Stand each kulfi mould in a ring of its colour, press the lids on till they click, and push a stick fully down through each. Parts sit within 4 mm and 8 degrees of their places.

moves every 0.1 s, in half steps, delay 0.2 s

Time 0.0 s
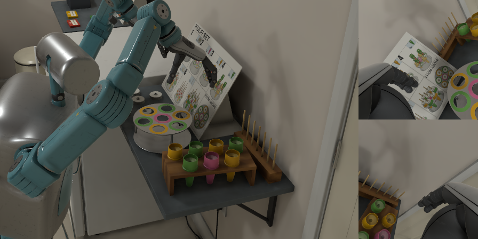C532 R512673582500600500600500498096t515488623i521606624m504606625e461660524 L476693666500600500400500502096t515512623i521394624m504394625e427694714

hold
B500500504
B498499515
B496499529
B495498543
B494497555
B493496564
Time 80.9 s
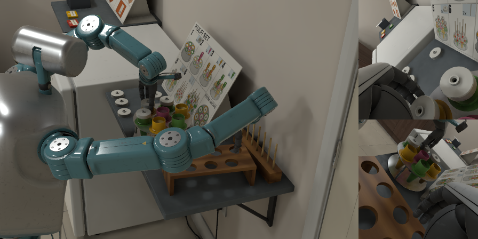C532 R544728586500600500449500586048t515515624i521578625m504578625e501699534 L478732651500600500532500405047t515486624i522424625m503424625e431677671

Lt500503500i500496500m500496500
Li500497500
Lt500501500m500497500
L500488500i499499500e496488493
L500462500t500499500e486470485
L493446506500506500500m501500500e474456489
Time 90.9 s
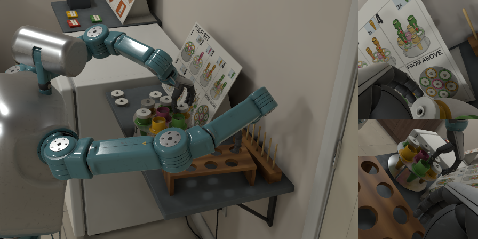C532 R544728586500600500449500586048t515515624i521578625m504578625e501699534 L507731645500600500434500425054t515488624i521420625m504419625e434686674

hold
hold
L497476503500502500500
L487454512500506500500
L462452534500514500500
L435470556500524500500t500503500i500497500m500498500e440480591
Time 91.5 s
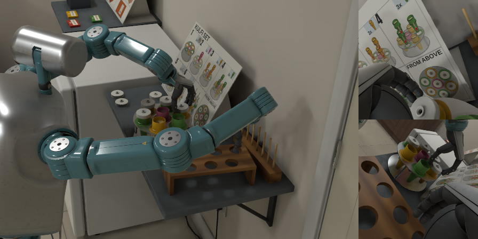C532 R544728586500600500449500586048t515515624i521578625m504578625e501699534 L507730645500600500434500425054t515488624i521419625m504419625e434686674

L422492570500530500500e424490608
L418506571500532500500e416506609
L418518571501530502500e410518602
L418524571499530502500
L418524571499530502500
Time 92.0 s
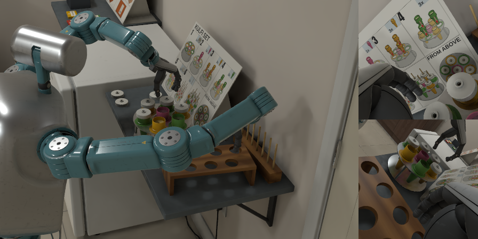C532 R544728586500600500449500586048t515515624i521578625m504578625e501699534 L491723659501600500419501441058t515490624i521417625m504417625e419682695

L418526571501530502500
L420532570501530502500
L421536568501530502500
L423540565499530502500e382546537
L427548564499528502500
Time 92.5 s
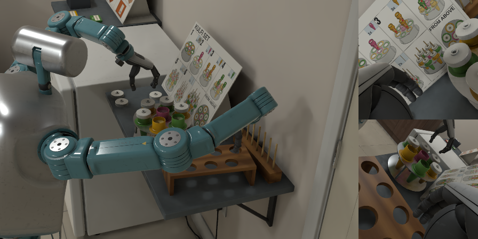C532 R544728586500600500449500586048t515515624i521578625m504578625e501700534 L470730677501600500406501465059t515490624i521416625m504417625e392693717

L435560558500526500500
L445570549500522500500
L463566531501514502500
L482556516501506502500
L493532506
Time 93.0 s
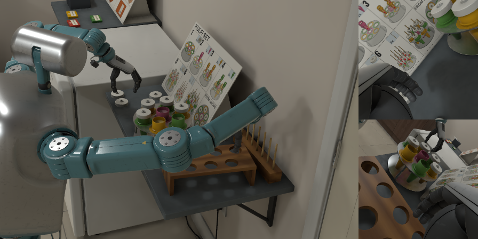C532 R544728586500600500449500586048t515515624i521578625m504578625e501699534 L452744693501600500401501489059t515490624i521416625m504417625e363706723

L499512502
L500500500500500500500
hold
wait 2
L500510500
L500520500
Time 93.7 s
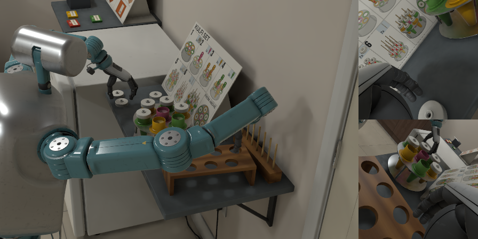C532 R544728586500600500449500586048t515515624i521578625m504578625e501699534 L449752695500600500400500492059t515490624i521416625m504417625e359709723

L500526500
L500522500t500497500i500503500m500503500
L500516500t500495500i500505500m500505500
L500512500t500495500i500505500m500505500
Lt500495500i500505500m500505500
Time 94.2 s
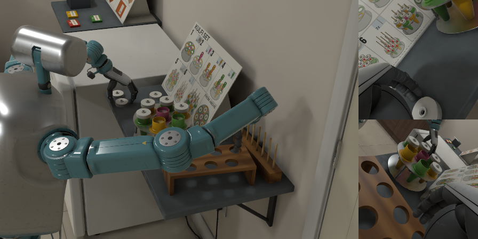C532 R544728586500600500449500586048t515515624i521578625m504578625e501699534 L449757695500600500400500492056t515489624i521418625m504418625e358711723

Lt500496500i500505500m500505500
L500502500i500505500m500505500
Lt501500500i499500500m500501500
Lt501491499i500504499m500502499
Lt501482497i500509498m500505498
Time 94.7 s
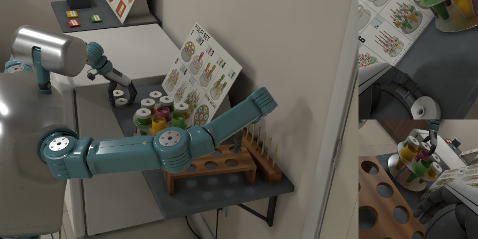C532 R544728586500600500449500586048t515515624i521578625m504578625e501699534 L450758695500600500400500492047t515486625i521424625m504424626e358711723

Lt502476495i500513497m500507498
hold
Lt502477495i499514497m500508498
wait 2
L502476499
L503448497
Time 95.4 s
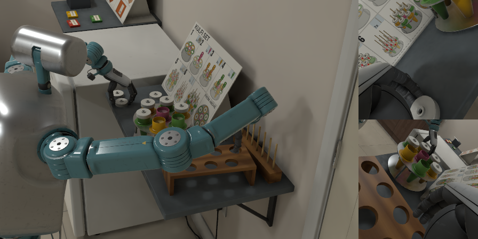C532 R544728586500600500449500586048t515515624i521578625m504578625e501699534 L449758695500600500400500492044t515483624i521425625m504424625e359711723

L509420487500502500500
L516408477500504500500e535458499
L528408461500508500500
L539418447500510500500
L548434435500512500500
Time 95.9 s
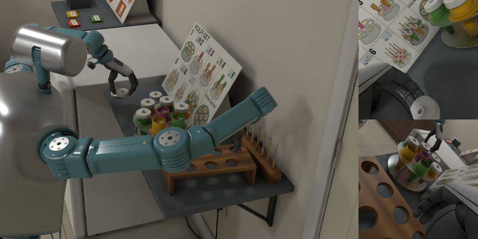C532 R544728586500600500449500586048t515515624i521578625m504578625e501699534 L451743692500600500400500493043t515483624i521425625m504424625e362706723

L556446426500512500500
L558458419500514500500e591456477
L560468417500514500500e589458471
L562476416500516500500e588468467
L563480414499516498500e584474460
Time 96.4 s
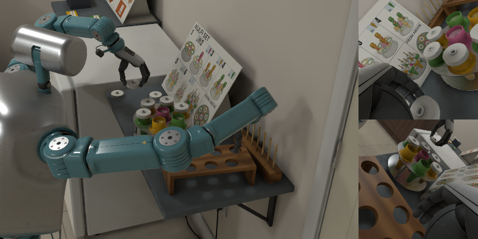C532 R544728586500600500449500586048t515515624i521578625m504578625e501699535 L464726675500600500400500504043t515483624i521425625m504424625e383695719

L563484414499516498500e583476454
L563490414499516498500e581482448
L563498414499516498500t501478495e578490445
L560508419499514498500e572500447
L545522440499510498500e553508460
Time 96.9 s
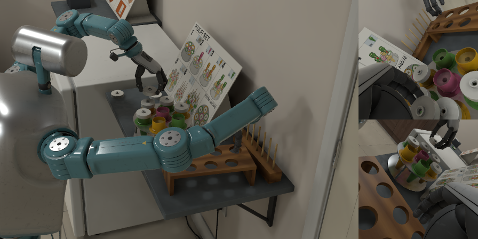C532 R544728586500600500449500586048t515515624i521578625m504578625e501699534 L480721652500600500402499518043t515483624i521425625m504424625e406687708

L527530463500506500500e531514479
L511522487e512508492
L503510495
L500502500499500498500
hold
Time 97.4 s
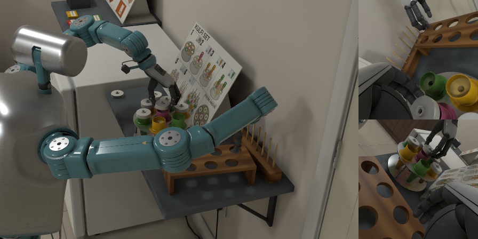C532 R544728586500600500449500586048t515515624i521578625m504578625e501699534 L491726639499600501403499526043t515483624i521425625m504424625e419688699

hold
hold
L502504499
L502510501
L502516501
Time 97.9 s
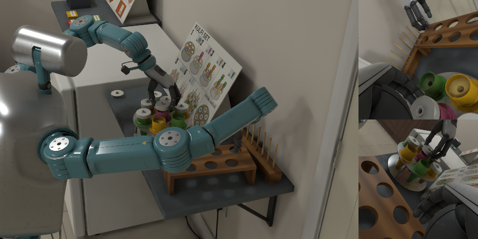C532 R544728586500600500449500586048t515515624i521578625m504578625e501699534 L491726639500600500403500526043t515483624i521425625m504424625e418688699

L500520500
L500522500
L500524500
L500524500
L500524500
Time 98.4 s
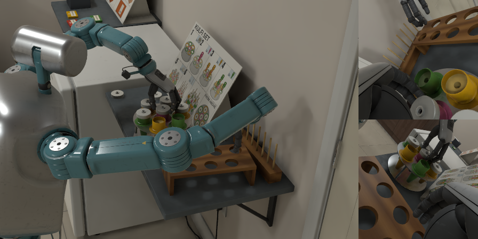C532 R544728586500600500449500586048t515515624i521578625m504578625e501699534 L491731639500600500403500526043t514483624i521425625m504424625e419691699

L500524500
hold
hold
L501502502
L501486502
L500486500
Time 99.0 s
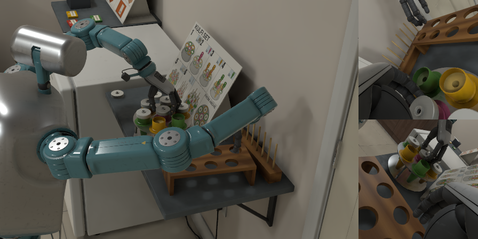C532 R544728586500600500449500586048t515515624i521578625m504578625e501699534 L491732639501600500403501526043t514484624i521426624m504425624e419692700

hold
hold
L500498500
hold
hold
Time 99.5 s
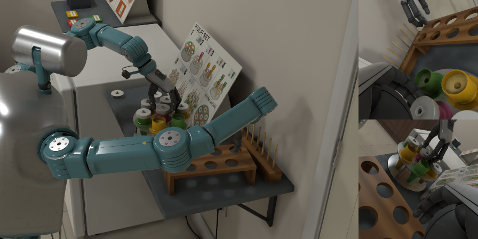C532 R544728586500600500449500586048t515515624i521578625m504578625e501699534 L491730639500600500403500526044t514484624i521426625m504425625e419691699

hold
L501498502
hold
L500498500
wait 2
L500508500t501488498i500507499m500504499
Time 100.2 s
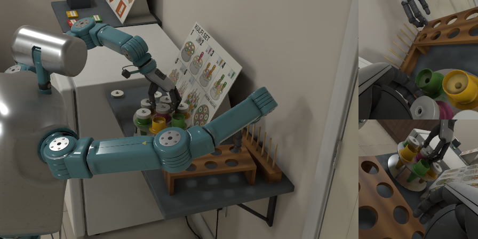C532 R544728586500600500449500586048t515515624i521578625m504578625e501699534 L491730639500600500403500526044t514484624i521426625m504425625e419691700

L500514500t499500500i500501500m500501500
L500512500t500501500i500499500m500499500
Lt500501500i500498500m500498500
Lt500501500i500497500m500497500
Lt500502500i500497500m500497500
Lt500503500m500497500
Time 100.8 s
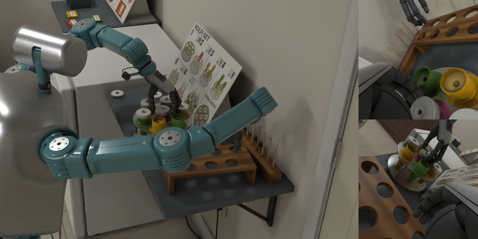C532 R544728586500600500449500586048t515515624i521578625m504578625e501699534 L491732639500600500403500526048t514486624i522424625m504423625e419692700

Lt500502500i500498500
Lt501500500i500498500
L500486500m500499500e497486497
L500460500
L489446513500504500500i500499500
L472450539498508501500
L457472568498510501500t500502501i500496501m500497501
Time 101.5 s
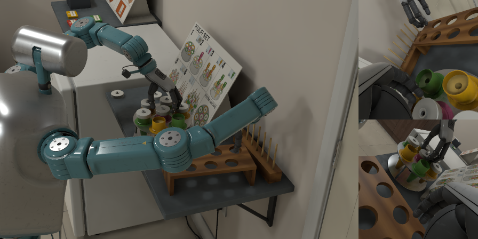C532 R544728586500600500449500586048t515515624i521578625m504578625e501699534 L491728639500600500403500526054t515488624i522420625m504419625e419689699

L448498583500512500500
L443518587501514502500e426532560
L441526587501516502500e418534556
L441530587501516502500e418534548
L441530587500514500500
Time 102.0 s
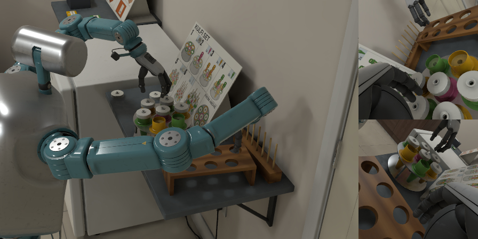C532 R544728586500600500449500586048t515515624i521578625m504578625e501699534 L480723655500600500406500535059t515490625i522416626m504416626e404692711

L441532587501514502500
L442532589501514502500
L441532587501514502500
L443534587500514500500
L445536586500514500500e427522506
